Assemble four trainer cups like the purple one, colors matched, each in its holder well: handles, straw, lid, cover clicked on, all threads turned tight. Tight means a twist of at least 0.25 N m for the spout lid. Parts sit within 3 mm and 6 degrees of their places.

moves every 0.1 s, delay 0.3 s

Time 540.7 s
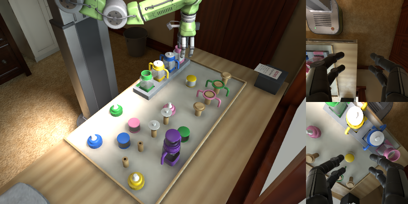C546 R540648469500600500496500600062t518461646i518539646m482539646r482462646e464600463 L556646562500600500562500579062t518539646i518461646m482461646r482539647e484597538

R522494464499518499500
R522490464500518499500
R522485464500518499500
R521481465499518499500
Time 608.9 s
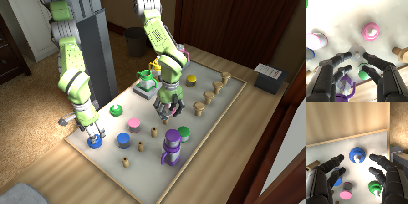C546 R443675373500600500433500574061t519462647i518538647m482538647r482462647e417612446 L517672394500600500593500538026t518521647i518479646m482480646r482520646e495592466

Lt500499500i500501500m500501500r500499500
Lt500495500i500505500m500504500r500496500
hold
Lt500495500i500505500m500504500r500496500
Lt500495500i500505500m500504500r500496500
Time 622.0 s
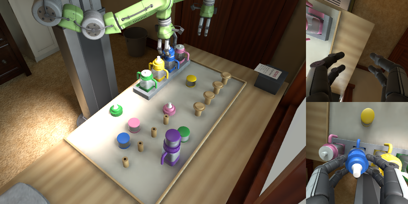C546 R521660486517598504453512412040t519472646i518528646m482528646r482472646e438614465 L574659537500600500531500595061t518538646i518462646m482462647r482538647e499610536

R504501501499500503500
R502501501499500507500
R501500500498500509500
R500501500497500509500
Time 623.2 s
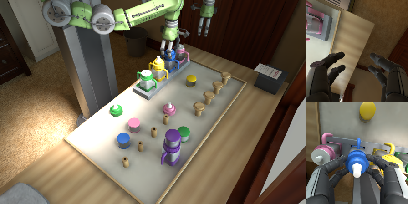C546 R523662486500600500452500412040t519472646i518528646m482528646r482472646e449609468 L575659537500600500531500595061t518538646i518462646m482462647r482538647e499610536

R499502500500546500500
R498501500500553500500
R499501500500554500500
R499502500500555501500
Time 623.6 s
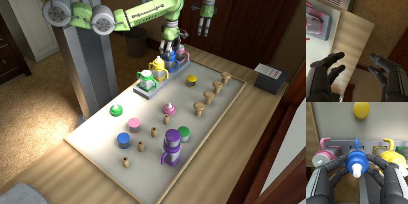C546 R524662486500600500433500425040t519472646i518528646m482528646r482472646e449610467 L575659537500600500531500595061t518538646i518462646m482462647r482538647e499610536

R499502500500555500500
R499501500500555500500
R499501499500555500500
R499502499500555500500
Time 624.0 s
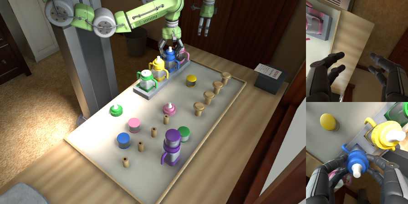C546 R524662486500600500400500497040t519472646i518529646m482528646r482472646e450613468 L575659537500600500531500595061t518538646i518462646m482462647r482538647e499610536

R499502499500555500500
R499502499500555500500
R499502499500555500500
R499502499500555500500
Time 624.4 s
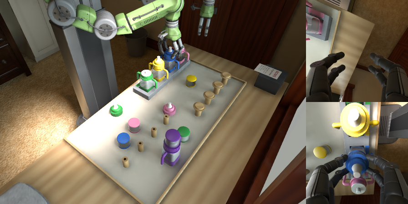C546 R524663486500600500430500571040t519472646i518529646m482528646r482472646e450616468 L575659537500600500531500595061t518538646i518462646m482462647r482538647e499610536

R499502499500555500500
R499502498500555500500
R498502498500555500500
R498502499500555500500
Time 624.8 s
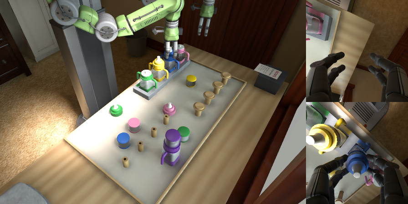C546 R524663486500600500505500600040t519472646i518529646m482528646r482472646e451618468 L575659537500600500531500595061t518538646i518462646m482462647r482538647e499610536

R499502499500555500500
R498502498500555500500
R498502498500555500500
R498502499500555500500
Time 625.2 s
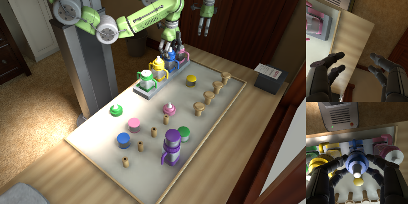C546 R524663486500600500583500556040t519472646i518529646m482528646r482472646e452621468 L575659537500600500531500595061t518538646i518462646m482462647r482538647e499610536

R498502499499552500500
R498502499499532500500
R498502499500512500500
hold
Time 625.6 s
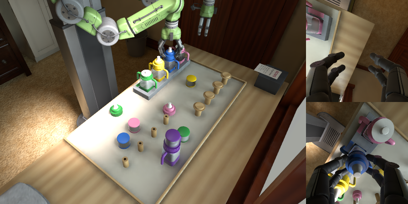C546 R523663486500600500599500488040t519472646i518529646m482528646r482472646e452623468 L575659537500600500531500595061t518538646i518462646m482462647r482538647e499610536

hold
Rt500510498i500485497m500486497r500514497
Rt500503499i500495499m500495499r500505499
Rt500499500i500501500m500501500r500499500
Rt500499500i500501500m500501500r500499500
Rt500499500i500502500m500502500r500499500
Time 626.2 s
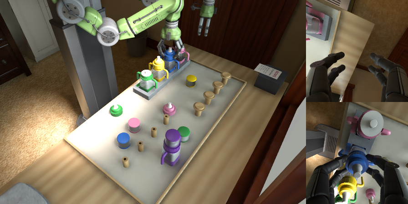C546 R523663486500600500595500469041t519472646i518529646m482529646r482472646e452623468 L575659537500600500531500595061t518538646i518462646m482462647r482538647e499610536

Rt500498500i500502500m500502500r500498500
Rt500494500i500505500m500506500r500495500
Rt500493500i500506500r500494500
Rt500496500i500504500
hold
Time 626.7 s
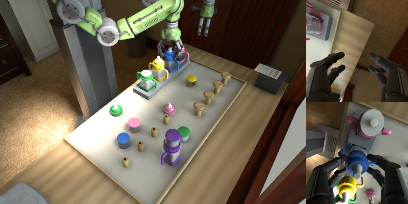C546 R523664486500600500595500469047t519469646i518532646m482531646r482469646e452623468 L575659537500600500531500595061t518538646i518462646m482462647r482538647e499610536

R499499500500496500500
R499499500500478500500
R499499500500459500500
R499499500500450500500
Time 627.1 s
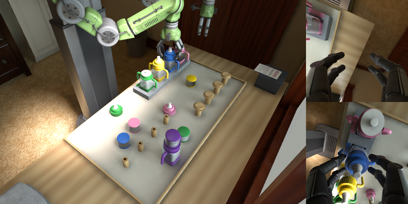C546 R523664486500600500596500471057t519463646i518536646m482536646r482464646e452623468 L575659537500600500531500595061t518538646i518462646m482462647r482538647e499610536

R499499500500449499500
R498499500500449500500
R499499500500448500500
R499499499500448500500
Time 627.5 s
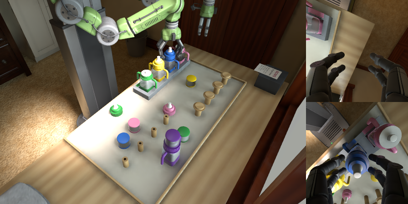C546 R523664486500600500592500539057t519463646i518536646m482536646r482464646e451622468 L575659537500600500531500595061t518538646i518462646m482462647r482538647e499610536

R499499500500449500500
R499499500500449500500
R498499500500449500500
R498499500500449500500
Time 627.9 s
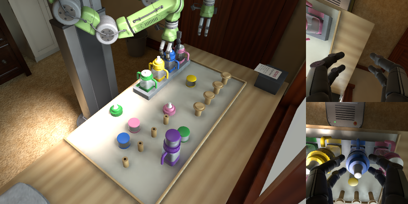C546 R523663486500600500547500588057t519463646i518536646m482536646r482464646e451621468 L575659537500600500531500595061t518538646i518462646m482462647r482538647e499610536

R499500500500448500500
R499499500500449500500
R499499500500449500500
R499499500500449500500
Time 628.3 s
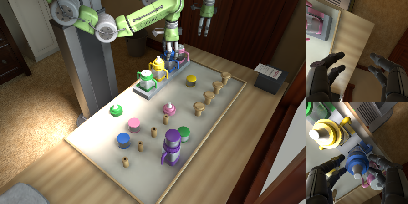C546 R523663486500600500471500596057t519463646i518536646m482536646r482464646e450619468 L575659537500600500531500595061t518538646i518462646m482462647r482538647e499610536

R499499499500449500500
R498499500501449500500
R499499500501448499500
R499499500500448499500
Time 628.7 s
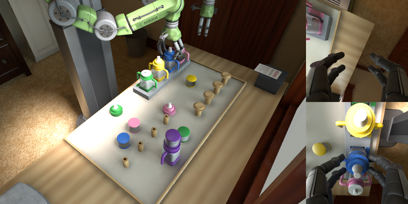C546 R523663486499600500408500539057t519463646i518536646m482536646r482464646e450616468 L575659537500600500531500595061t518538646i518462646m482462647r482538647e499610536

R499499500500449500500
R498499500500449500500
R498499500500449500500
R499499500500449500500
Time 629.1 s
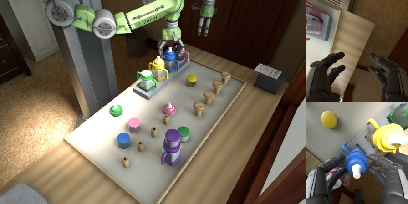C546 R524663486500600500404500471057t519463646i518536646m482536646r482464646e450614468 L575659537500600500531500595061t518538646i518462646m482462647r482538647e499610536

R499499500500449499500
R498499500500449499500
R499499500500448500500
R499499500500448500500
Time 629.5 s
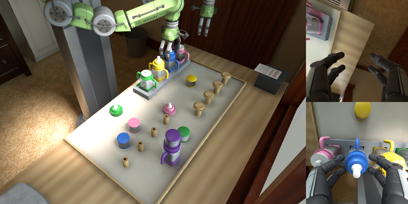C546 R524663486500600500452500412057t519463646i518536646m482536646r482464646e449611468 L575659537500600500531500595061t518538646i518462646m482462647r482538647e499610536

R499499499500452500500
R499499500500471500500
R499499500500490500500
hold
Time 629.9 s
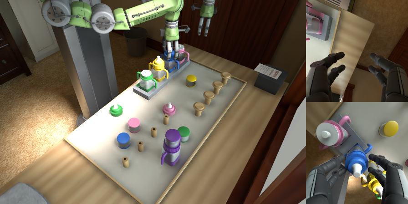C546 R523663486500600500536500407057t519463646i518536646m482536646r482464646e449607468 L575659537500600500531500595061t518538646i518462646m482462647r482538647e499610536

hold
Rt500502500i500497500m500497500r500502500
Rt500508500i500492500m500492500r500508500
Rt500512500i500488500m500488500r500512500
Rt500512500i500488500m500489500r500511500
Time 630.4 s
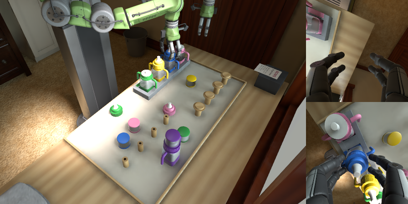C546 R523663486500600500544500410057t519463646i518536646m482536646r482464646e449607468 L575659537500600500531500595061t518538646i518462646m482462647r482538647e499610536

Rt500502499i500496499m500496499r500503499
Rt500506498i500488497m500489497r500510498
Rt499512496i500481494m500481494r500518495
Rt499513496i500481494
R499499500500504500500r500518495
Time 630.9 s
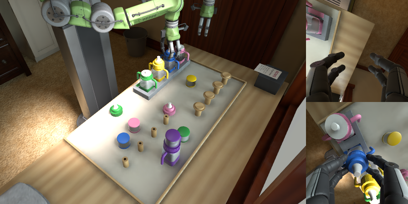C546 R523663486500600500544500410042t519471646i518529646m482528646r482471646e449607468 L575659537500600500531500595061t518538646i518462646m482462647r482538647e499610536

R499499500500522500500
R499499500500541499500
R499499499500549499500
R499499500500551500500
R499500500500551500500
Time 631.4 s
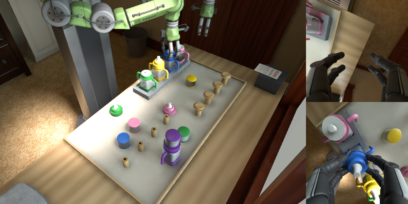C546 R523663486499600500522500403041t518471646i518528646m482528646r482471646e449608468 L575659537500600500531500595061t518538646i518462646m482462647r482538647e499610536

R499500500500551500500
R499499499500551500500
R499499499500552500500
R499499500500552499500
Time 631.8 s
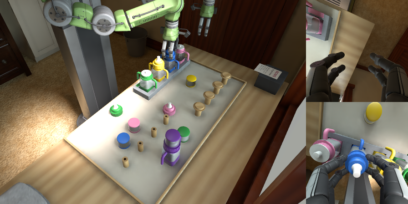C546 R524663486500600500448500414041t518471646i518528646m482528646r482471646e450611468 L575659537500600500531500595061t518538646i518462646m482462647r482538647e499610536

R499500500499551500500
R499500500499551500500
R499499499500551500500
R498499499500551500500
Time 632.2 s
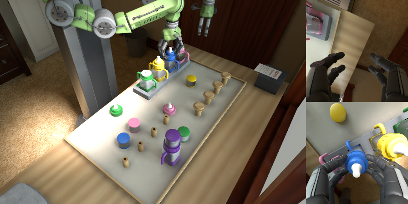C546 R524663486500600501406500467041t518471646i518528646m482528646r482471646e450614468 L575659537500600500531500595061t518538646i518462646m482462647r482538647e499610536

R499499499500551500500
R499500500500551500500
R499500500499552500500
R499499500499551500500
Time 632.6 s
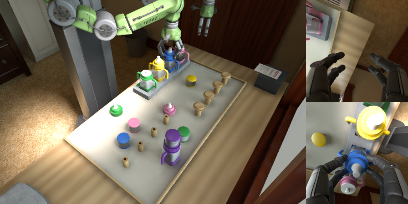C546 R523663486500600500410499543041t518471646i518528646m482528646r482471646e450616468 L575659537500600500531500595061t518538646i518462646m482462647r482538647e499610536

R498499499500551500500
R498499499500552500500
R499500499500551500500
R499500500500551500500
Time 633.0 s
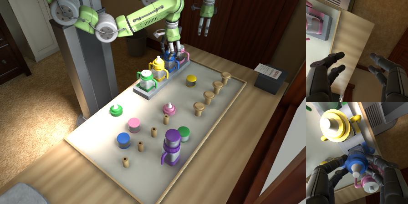C546 R524663486500600500475500597041t518471646i518528646m482528646r482471646e451620468 L575659537500600500531500595061t518538646i518462646m482462647r482538647e499610536

R498499500499551500500
R498499500499551500500
R499499500500551500500
R499500500500551500500
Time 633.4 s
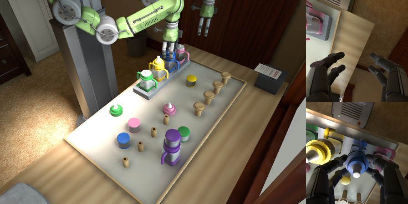C546 R524663486500600501542499591041t518471646i518528646m482528646r482471646e451621468 L575659537500600500531500595061t518538646i518462646m482462647r482538647e499610536

R498500500500551500500
R498499500500552500500
R499499500500548500500
R499499500500530500500
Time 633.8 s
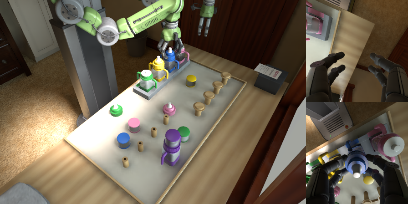C546 R524664486500600500596500526041t518471646i518528646m482528646r482471646e451623468 L575659537500600500531500595061t518538646i518462646m482462647r482538647e499610536

Ri499483496
hold
hold
Rt500507499i500491498m500491498r500509498
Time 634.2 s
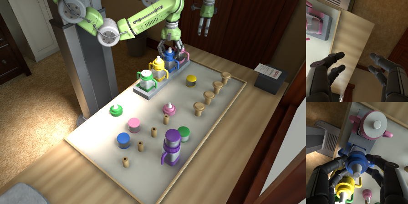C546 R524664486500600500596500473041t518470646i518528646m482528646r482472646e452624468 L575659537500600500531500595061t518538646i518462646m482462647r482538647e499610536

R498498499t500499500i500500499m500499500r500501500
Ri500501500m500501500r500499500
R499498500t500499500i500501500m500501500r500498500
Rt500499500i500501500m500502500r500498500
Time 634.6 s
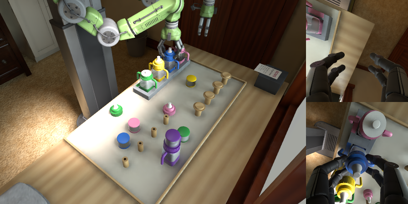C546 R523664486500600500596500474043t518469646i518529646m482529646r482471646e452624468 L575659537500600500531500595061t518538646i518462646m482462647r482538647e499610536

Rt500498500i500501500m500502500r500497500
Rt500493500i500508500m500508500r500492500
R498497500
R498487500t501497500
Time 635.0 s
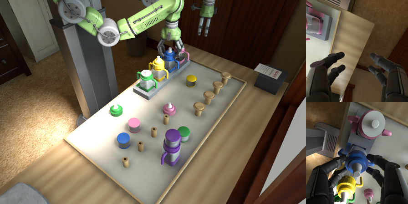C546 R524663486500600500596500472048t518467646i518531646m482531646r482469646e452624468 L575659537500600500531500595061t518538646i518462646m482462647r482538647e499610536

R498477499501500500500i500502500r500498500 L498498499
R493472493501498500500 L495495494
R488471488500495500500 L492491488500499499500
R481472482500492500500 L489488481
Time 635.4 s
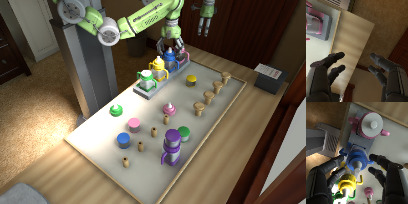C546 R523658486500600500596500471061t519462647i518538646m482538646r482462646e453622468 L575659537499600500531500595061t518538646i518462646m482462647r482538647e499610536

R472477473500488500500 L484484471500499500500
R465484464499485500500 L481481463
R462491461499483500500 L480481458500499500500
R462495460500482500500 L479484455
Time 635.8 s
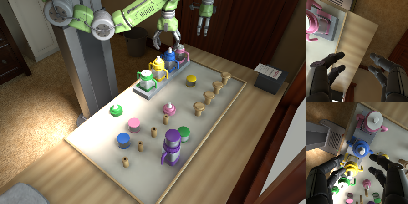C546 R517648480500600501598500481060t519462647i518538646m482538646r482462646e448615466 L571655531500600500530500595061t518538646i518462646m482462647r482538647e496609535

R462498460500482501500 L478487453499498501500
R462500460499482501500 L477489453
R463500460499482500500 L475492454500499500500
R466500458499482500500 L472495456500498500500
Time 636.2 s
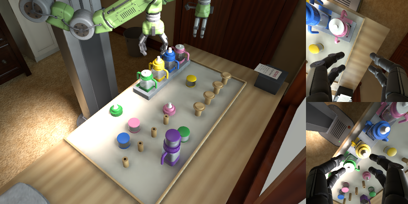C546 R500645463501600501600499506060t519462647i518538646m482538646r482462646e431610460 L562647512501600501529499596061t518538646i518462646m482462647r482538647e491607531

R474500453499482500500 L467498460
R484500448499482500500 L463499463499499500500
R493501446499482500500 L459500468499498500500
R499502445499482500500 L456500472499498501500
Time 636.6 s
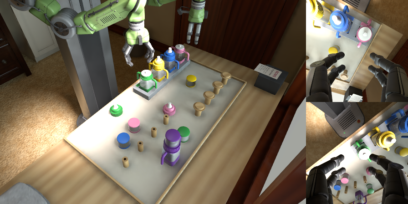C546 R485645445500600501594499533060t519462647i518538646m482538646r482462646e415608458 L551645492500600501526499597061t518538646i518462646m482462647r482538647e488607528

R502502444499482500500 L453500476
R501502444498483500500 L452500479499499501500
R496502445498483500500e519503481 L451501479499498501500e488497509
R488503447498482499500 L453502476e492495505
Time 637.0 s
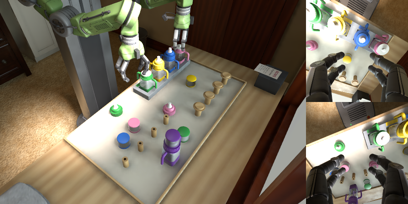C546 R482646418500600502580499560060t519462647i518538646m482538646r482462646e419605455 L530644477501600500524499597061t518538646i518462646m482462647r482538647e480609529

R478504450499482499500 L456504472500499501500e498498497
R469505455499482499500e501498492 L459506467500498501500e502500489
R463506460498482499500e495504492 L462508464e503501483
R459508464498483500500e493506493 L464510463499499501500e502502479
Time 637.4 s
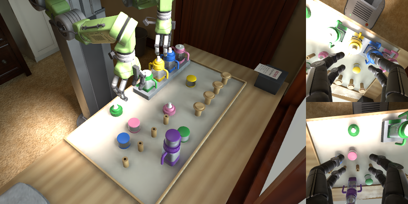C546 R478648398500600501564499577060t519462647i518538646m482538646r482462646e424605449 L511645468501600500522500598061t518538646i518462646m482462647r482538647e477608532

R456508467499483500500e492503494 L465511463499499501500e501503476
R454508471499482500500 L466514463499498500500e499505474
R452509474499483500500 L467517463
R451510477499483501500 L467518464499499501500
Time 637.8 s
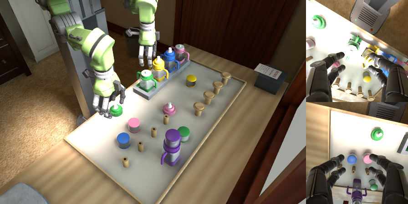C546 R459651379500600501538499592060t519462647i518538646m482538646r482462646e421605444 L493650450500600501519499598061t518538646i518462646m482462647r482538647e477609522

R451511479499483501500 L467520465498499501500
R450512482499483500500 L469523465498499500500
R449513486499483500500 L470525466499499500500
R451513491499483501500 L471525468499498501500
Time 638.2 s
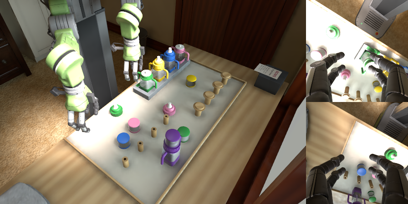C546 R438656369500600501513499599060t519462647i518538646m482538646r482462646e417605442 L478658434501600501517499599061t518538646i518462646m482462647r482538647e475612509

R456512498499485501500 L475523472
R465510504499488501500 L481520478
R475507509499491501500 L486516484
R485504510499494500500 L491511489498499501500
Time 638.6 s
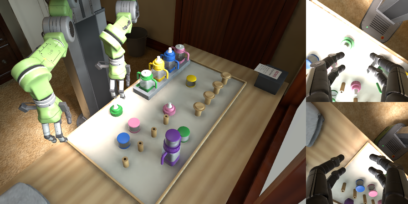C546 R416662364501600501488499599060t519462647i518538646m482538646r482462646e413606441 L465669420501600502515498599061t518538646i518462646m482462647r482538647e471615496

R493502509500497500500e499506506 L495506494e499500496
R498501507500498501500 L498503497
R500500503 L499501499
hold
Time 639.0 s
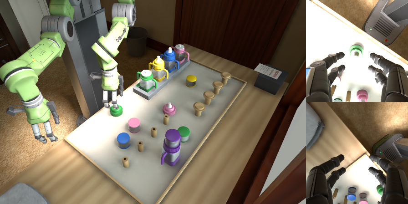C546 R409665367501600500478500598060t519462647i518538646m482538646r482462646e412606444 L460674414500600501514499599061t518538646i518462646m482462647r482538647e469615491

hold
hold
hold
hold
R501499503 L501499502
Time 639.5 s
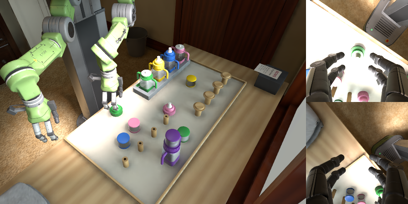C546 R409665368500600500477500597060t519462647i518538646m482538646r482462646e412608445 L460675414500600500514500599061t518538646i518462646m482462647r482538647e469614491

L502499503
hold
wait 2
L499511501
L499522501
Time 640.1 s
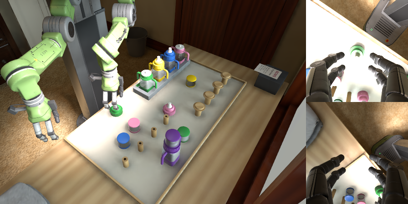C546 R409665369500600500477500597060t519462647i518538646m482538646r482462646e412608446 L460675414500600500514500599061t518538646i518462646m482462647r482538647e469615491

L499525501
L500522501
L500517502
L500510501
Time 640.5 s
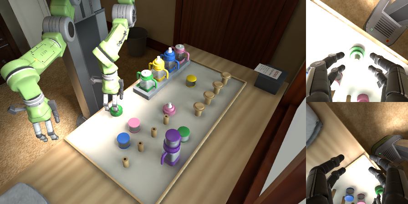C546 R409665369500600500477500597060t519462647i518538646m482538646r482462646e412608446 L460680414500600500514500599061t518538646i518462646m482462647r482538647e469616491

L500505501
L500502501
hold
hold
